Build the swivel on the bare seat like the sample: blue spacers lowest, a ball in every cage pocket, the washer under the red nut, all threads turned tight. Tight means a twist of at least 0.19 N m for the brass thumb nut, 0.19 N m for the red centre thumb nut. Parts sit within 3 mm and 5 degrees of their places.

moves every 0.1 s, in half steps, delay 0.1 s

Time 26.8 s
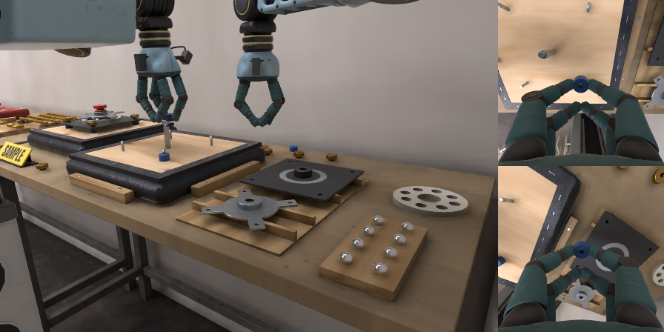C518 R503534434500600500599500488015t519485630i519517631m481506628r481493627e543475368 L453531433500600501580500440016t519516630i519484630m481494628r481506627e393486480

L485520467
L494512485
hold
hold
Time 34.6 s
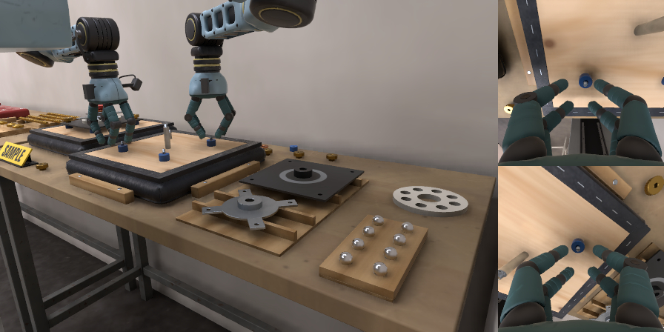C518 R477542455500600498600500499033t519475631i519524631m481520630r481480630e512479389 L420543451501600500580500440036t518526631i519474631m481479630r481521630e362492498

R565476540485408496500t500501500r500497501 L434446594m500496501r500504501
R563494539484402494500m500502501r500498501e486476544 L428454603499500503500i500501500
R562502537486400490500e485478542 L426458607
R563508534486400487500e485482537 L423462607
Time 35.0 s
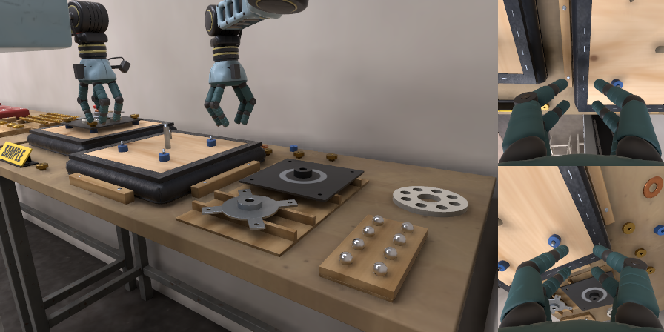C518 R489538463506599490584501554033t519476631i519524631m481524631r481476631e511474395 L409534468500600500580500440036t518526631i519474631m481475631r481525631e343481502

R563512534490400485500e486488532 L423462607
R563514534491400484500e489492522 L424466604
R563514534495400482500e495490513 L429472601
R563516534497398482500e501490502 L438484589
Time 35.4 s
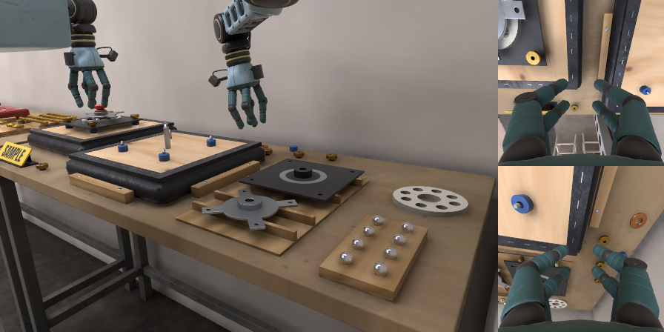C518 R501541469520597491536501593032t519476631i519524631m481524631r481476631e508471401 L395527488500600499580500440036t518526631i519474631m481474631r481526631e321469496

R564518533500398483500e506496491 L446496574
R564520533502400482500e510494483 L464508549
R563522532505400482500 L478516528
R563526534509400484500 L491514511
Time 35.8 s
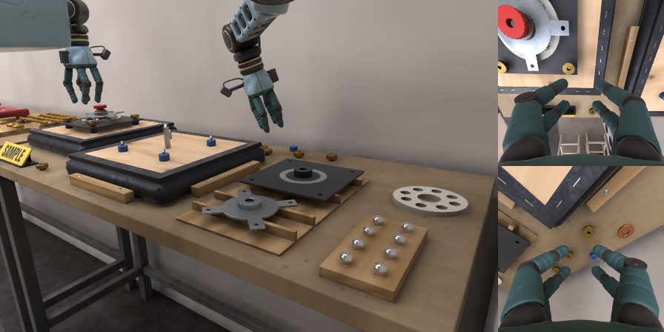C518 R513544477532595508474501597032t519476631i519524631m481524631r481476631e509470400 L386527500500600499580500440036t518526631i519474631m481474631r481526631e311464490

R564530536510402486500
R563538542511420488500
R561544546509440492500
R546542541507466495500
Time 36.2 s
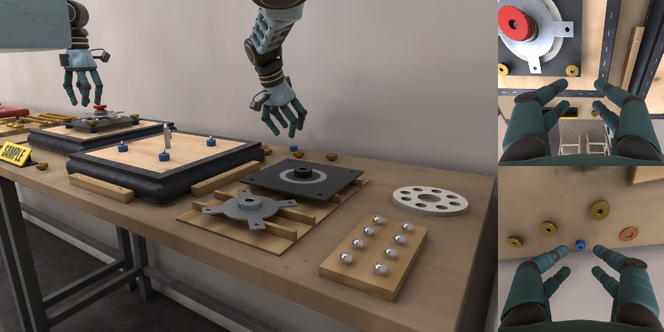C518 R525550485528591529427501568032t519476631i519524631m481524631r481476631e511472396 L385528501500600500580500440036t518526631i519474631m481474631r481526631e311464489

R530534530
R513520515
hold
hold
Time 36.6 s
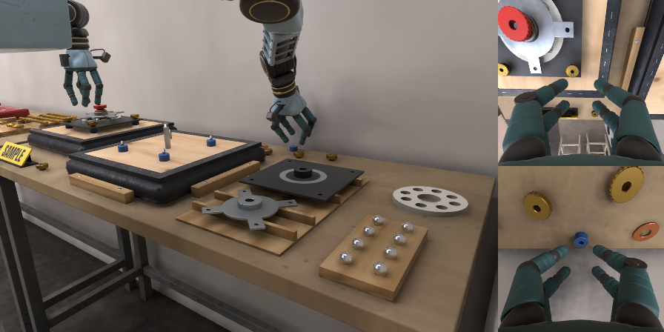C518 R530556490526590534420501560032t519476631i519524631m481524631r481476631e507476401 L385528502499600500580500440036t518526631i519474631m481474631r481526631e311464489

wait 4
L501498497
hold
hold
L501498497
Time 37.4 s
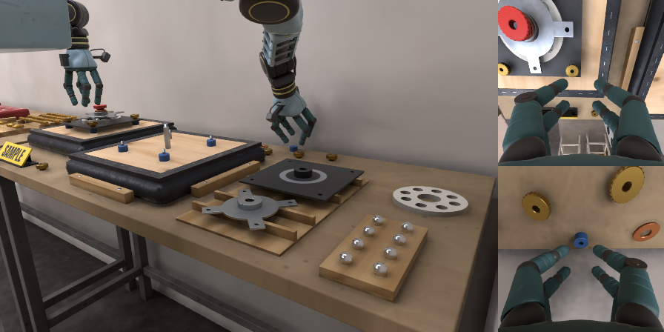C518 R530556490526590534420500560032t519476631i519524631m481524631r481476631e507477401 L386528501499600500580500440036t518526631i519474631m481474631r481526631e311464489

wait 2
R498510497
R498522497503498501500
R498524497
R499516498
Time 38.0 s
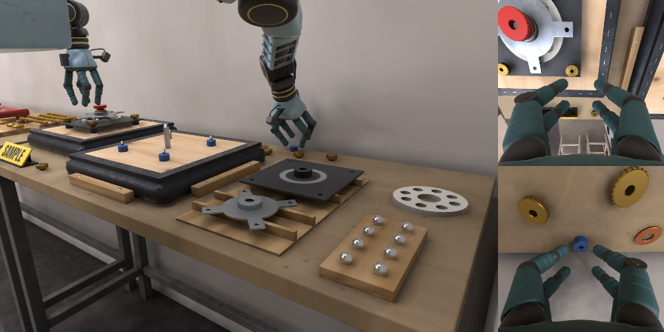C518 R530558490526590535420500560032t519476631i519524631m481524631r481476631e507478401 L386528501500600500580500440036t518526631i519474631m481474631r481526631e311464489

hold
hold
hold
Rt500505501i500495501m500493500r500506500
Rt500511501i500489501m500488500r500512500
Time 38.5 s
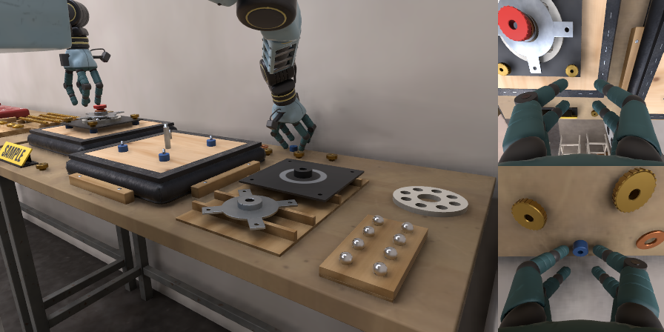C518 R530560490526590535420500559032t519476631i519524631m481524631r481476631e506479401 L386528501500600500580500440036t518526631i519474631m481474631r481526631e311464489

Rt500511500i500489500
Rt500503499i500495499m500495499r500505499
Rt500506497i500490496m500491496r500509496
Rt500509496i500485494m500487494r500512495
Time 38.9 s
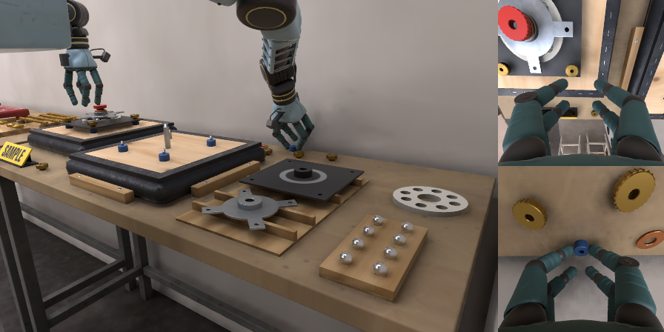C518 R530560490526590535420500559018t519483631i519517632m481514631r481486631e506479401 L386528501499600500580500440036t518526631i519474631m481474631r481526631e311464489

R501496497t500506498i500491497m500493497r500506498
R498480497499500498500t500504499i500493498m500499500r500501500
R491462497r500498501e509474499
R459444494
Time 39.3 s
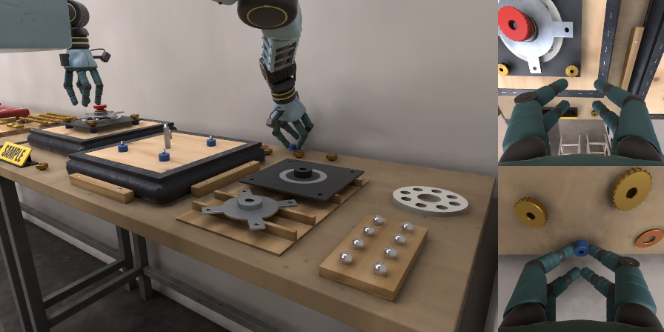C518 R529558490526590535420500559016t519484631i519517631m481507628r481492628e507478401 L386528501499600500580500440036t518526631i519474631m481474631r481526631e311464489

R425436491
R392440488t500505499i500491497m500499500r500501500
R373446488t500506498i500489496m500497499r500503499
R362454486t500507497i500488495m500496498r500505498
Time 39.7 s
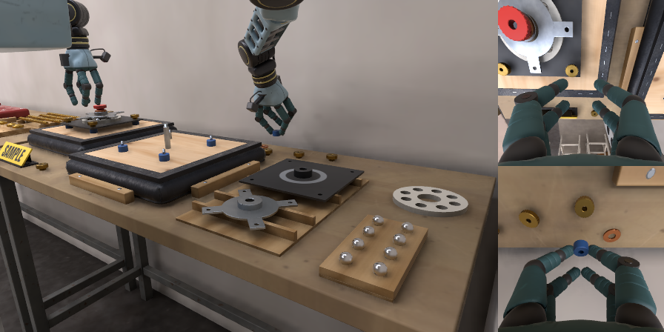C518 R515547489527590535420501559016t519484631i519516631m481508629r481492629e510472398 L386528501499600500580500440036t518526631i519474631m481474631r481526631e311464489

R357460487t500508497i500486495m500495498r500505498
R357464487t500509497i500485494m500494497r500506497e482488534
R357464487t500510497i500484494m500493497r500507497e475488544
R356464485e468488552
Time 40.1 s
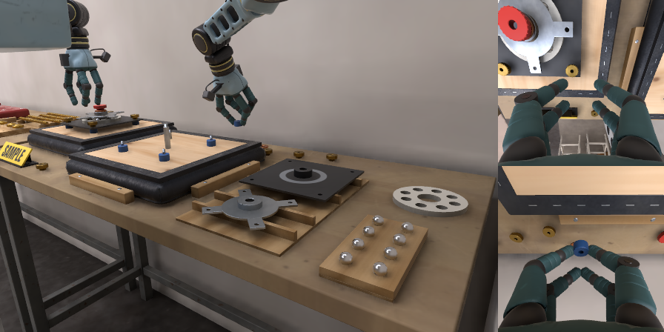C518 R490540487527590535420501560015t519484630i519516631m481506628r481493628e509469401 L386528501499600500580500440036t518526631i519474631m481474631r481526631e311464489

R356464485r500506497e461490556
R356468485
R362478486
R382500487
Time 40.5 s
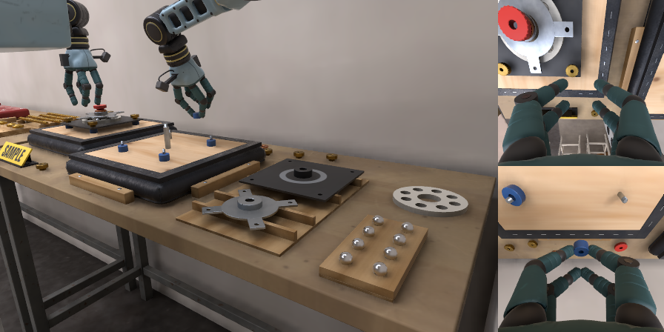C518 R464534485527590535420501560015t519485631i519516631m481506628r481494628e502467411 L385528501499600500580500440036t518526631i519474631m481474631r481526631e311464489

R409520488t500506498i500489496m500499499r500501499
R447532490t500503499i500493498m500503501r500497501
R477534494
R496522498
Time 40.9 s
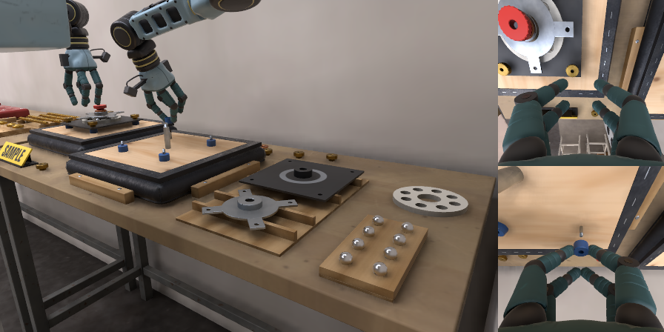C518 R448537483527590535420501560016t519484631i519516631m481507628r481492628e494470419 L385528502500600500580500440036t518526631i519474631m481474631r481526631e311464489

hold
R501502497
hold
hold
hold
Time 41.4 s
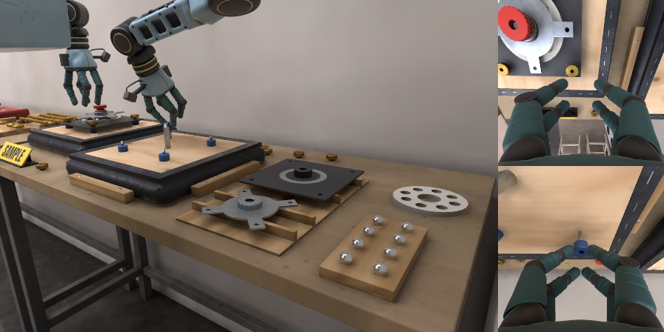C518 R448540483526590535420501559016t519484631i519517631m481508629r481491629e493472419 L385528501500600500580500440036t518526631i519474631m481474631r481526631e311464489

hold
R502498496
hold
R502498496
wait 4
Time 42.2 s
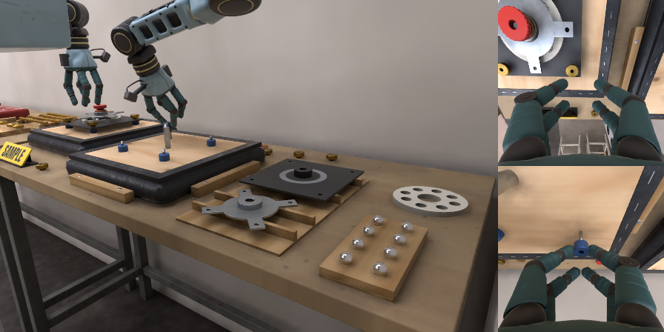C518 R448540483526590535420501559016t519484631i519517631m481508629r481491629e493472419 L385528501500600500580500440036t518526631i519474631m481474631r481526631e311464489

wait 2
R502500499
R503502501501502502500
R504506499
R503508498
R501510497
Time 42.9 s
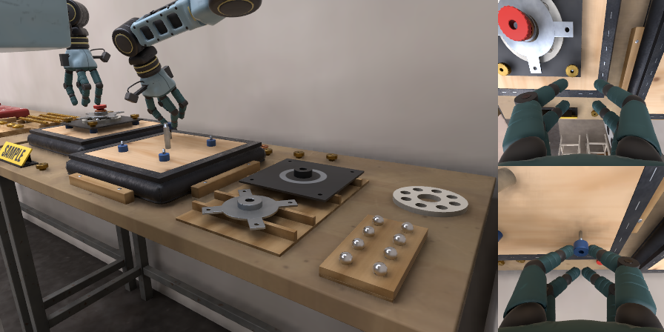C518 R449540483526590535420500560016t519484631i519517631m481508629r481491629e493472419 L385528501500600500580500440036t518526631i519474631m481474631r481526631e311464489

R501512497
R501512497
R501512497
R501514497
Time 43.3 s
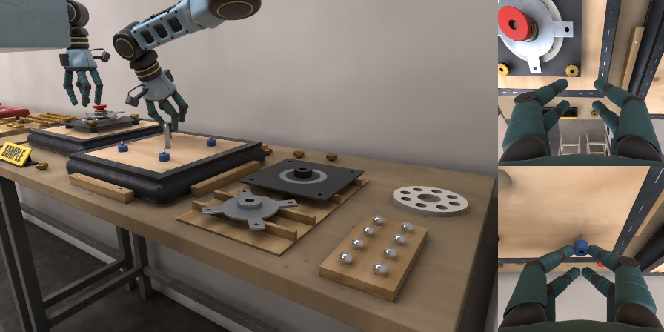C518 R449543483526590535420500560016t519484631i519517631m481508629r481491629e493473419 L385528501500600500580500440036t518526631i519474631m481474631r481526631e311464489

R501514497
R501514497
R501512497
R501512497
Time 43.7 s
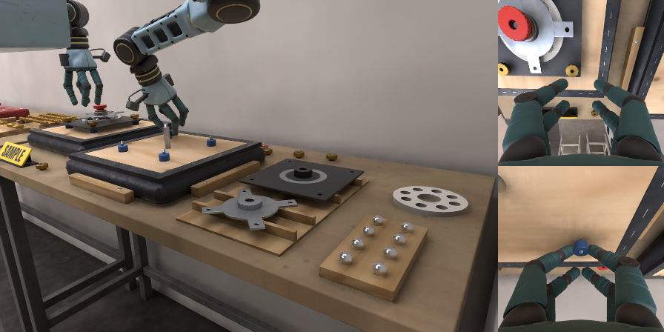C518 R449545483526590535420500560016t519484631i519517631m481508629r481491629e493475419 L385528501500600500580500440036t518526631i519474631m481474631r481526631e311464489

R501512497
hold
R502504499
Ri500492497m500499500r500501500
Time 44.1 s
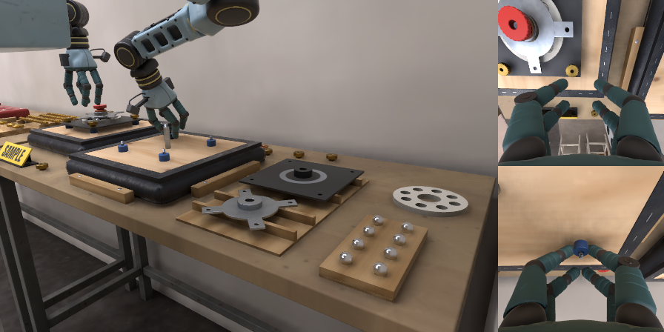C518 R449547483526590535420500560016t519484631i519516631m481508629r481491629e492476419 L385528501500600500580500440036t518526631i519474631m481474631r481526631e311464489

R501502497t500505498i500490496m500498499r500502499
Rt500506498i500489495m500496498r500504498
Rt500507498i500487495m500495498r500505498
Rt500509497i500486494m500494497r500506497
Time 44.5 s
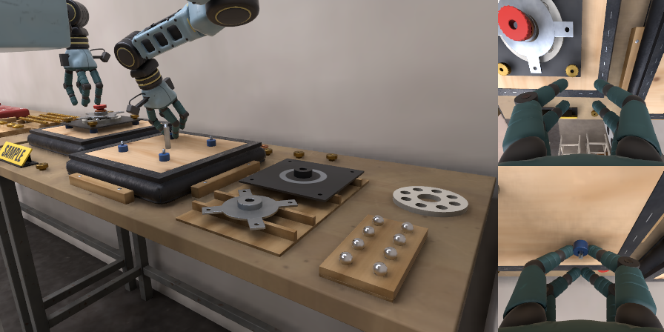C518 R449547483526590535420500560016t518484631i519516630m481507628r481493628e492476419 L385528501500600500580500440036t518526631i519474631m481474631r481526631e311464489

R501498497i500485494m500494497r500506497
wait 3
R501500497t500507498i500489496m500496498r500504498
R501502497t500502500i500496499m500499500r500501500
Rt500499500i500501500m500501500r500499500
R502498499t500497500i500503500m500503500r500497500
R502482499t500494500i500505500m500505500r500495500
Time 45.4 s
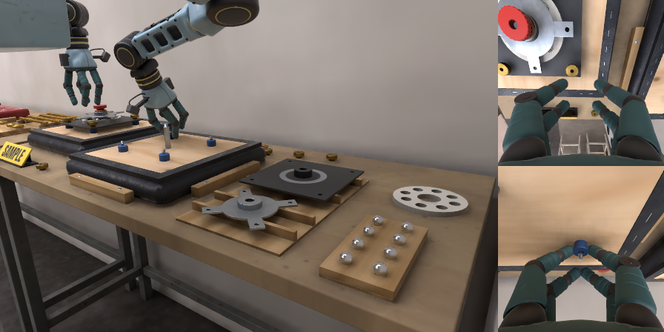C518 R449547483526590535420500560018t518483631i519517631m481507628r481492628e492476419 L385528501500600500580500440036t518526631i519474631m481474631r481526631e311464489

R507460493498500501500t500486500i500514500m500517502r500483502
R528438473497500502500t500490500i500511500m500518503r500483503
R556428451495500503500m500516502r500485502
R585444426490500507500t500499500m500510501r500491501
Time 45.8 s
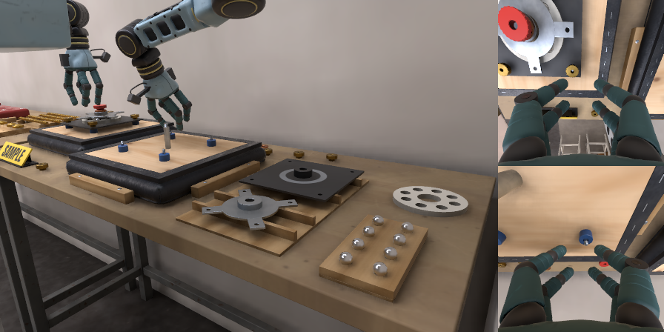C518 R452540481525591534420500560040t518471631i519528631m481521630r481478630e495473417 L385528502500600500580500440036t518526631i519474631m481474631r481526631e311464489

R605468410485500510500m500505501r500495501e585468398
R615490403482500513500m500503501r500497501e579474382
R617504399482500513500e566478374
R617510399480500514500
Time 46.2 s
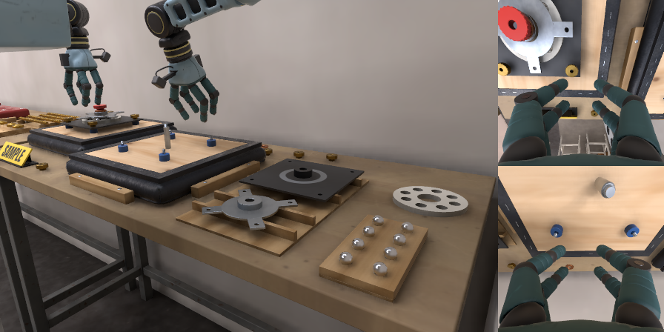C518 R470534465519595526420500560042t518471631i519529631m481528631r481472631e510467400 L386528501500600500580500440036t518526631i519474631m481474631r481526631e311464489

R617512399480500514500
R619512398480502514500
R619514398480502514500
R619514398480500514500
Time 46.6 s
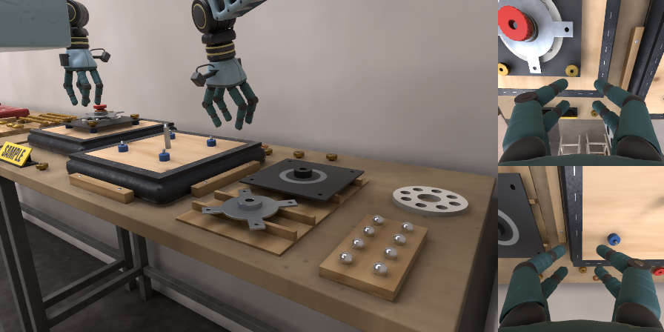C518 R494537445509599514420499560042t518471631i519529631m481529631r481471631e519464369 L386528501500600500580500440036t518526631i519474631m481474631r481526631e311464489

R617516399481500511500
R617520402482500510500
R614526409484500509500
R601538428488500508500
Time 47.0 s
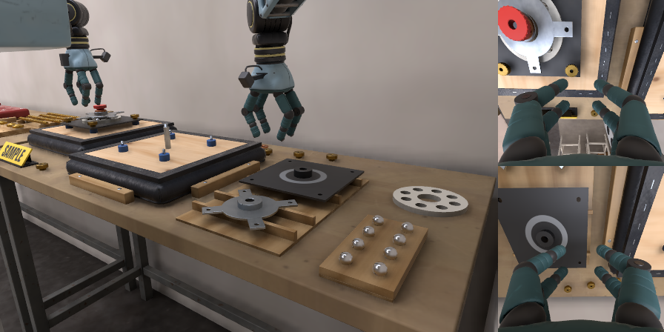C518 R513540429503600504420500560042t518471631i519529631m481529631r481471631e518464355 L386528501500600500580500440036t518526631i519474631m481474631r481526631e311464489

R581550451
R550552477496500501500e502506510
R525544495
R509526503
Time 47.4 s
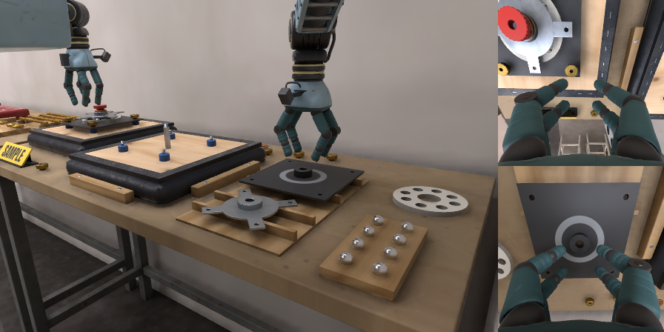C518 R526548421499600500420499560042t518471631i519529631m481529631r481471631e517465350 L386528501499600500580500440036t518526631i519474631m481474631r481526631e311464489

hold
hold
hold
hold
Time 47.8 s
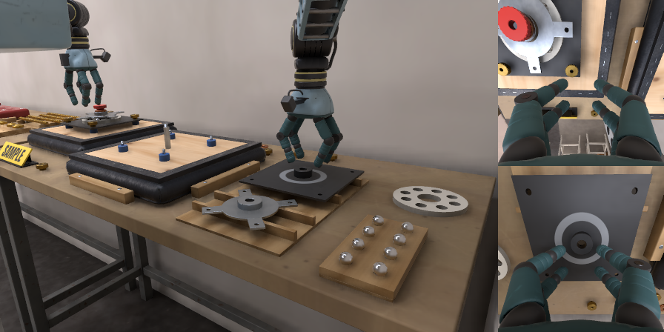C518 R527551422500600500420500560042t518471631i519529631m481529631r481471631e517465352 L386528501499600500580500440036t518526631i519474631m481474631r481526631e311464489

hold
hold
R497498499
hold
R497498499
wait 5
R496514498
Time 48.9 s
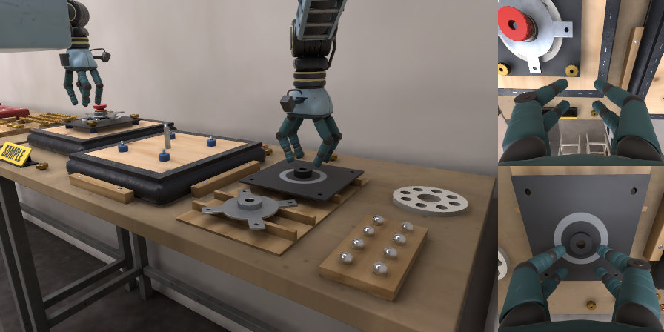C518 R527551422500600500420500560042t518471631i519529631m481529631r481471631e517465353 L386528501499600500580500440036t518526631i519474631m481474631r481526631e311464489

R495528496
R495530496
R498522497
hold
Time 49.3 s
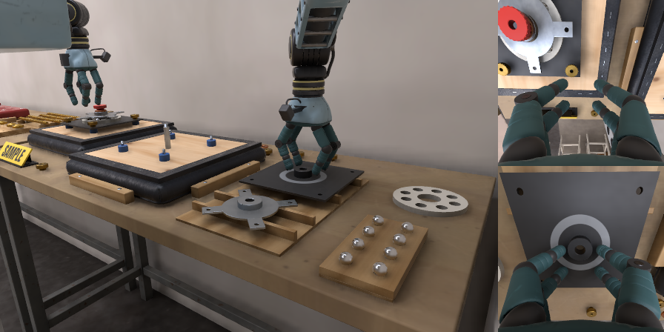C518 R526555422500600499420500560042t518471631i519529631m481529631r481471631e517467354 L386528501499600500580500440036t518526631i519474631m481474631r481526631e311464489

hold
R499500498
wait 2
Rt500511500i500489500m500488500r500512500
Rt500512500
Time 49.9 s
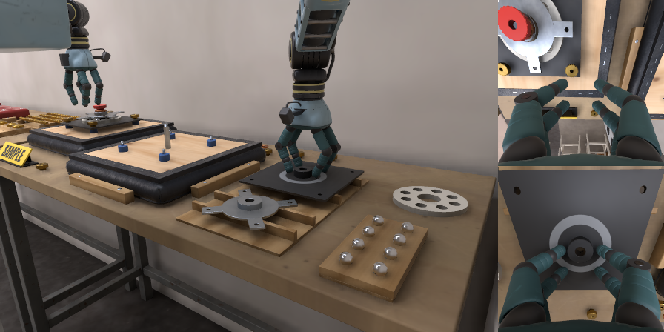C518 R526556422500600500420500560042t518471631i519529631m481529631r481471631e517467354 L386528501499600500580500440036t518526631i519474631m481474631r481526631e311464489

Rt500511500i500489500m500488500r500511500
Rt500504498i500493498m500496498r500505498
Rt500512494i500478491m500484492r500516492
Rt500521490i500465483m500473484r500528484
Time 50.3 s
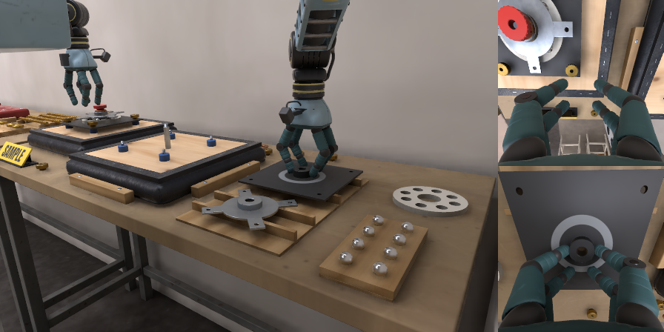C518 R526556422500600500420500560032t518477631i519525632m481517630r481483631e517467354 L386528501499600500580500440036t518526631i519474631m481474631r481526631e311464489

R499500498502502499500t500523489i500464481m500473484r500528483
Rt500526489i500462480m500480488r500520488
R499490498i500462481m500482490
R497474499500500500500t500524491i500465484m500485492r500515492
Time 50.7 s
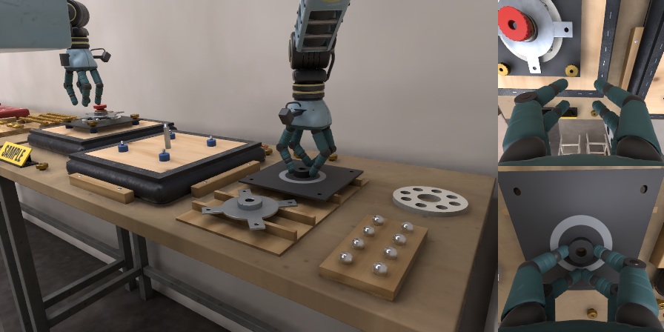C518 R526556422500600500420500560029t518478630i519523631m481505625r481495625e517467353 L386528501499600500580500440036t518526631i519474631m481474631r481526631e311464489

R481452508t500520493i500470487m500489495r500511495
R454432522t500522492i500466484m500486493r500514493
R425426535t500524490i500462480m500483490r500517489
R405424546t500525489i500461479m500481488r500519488
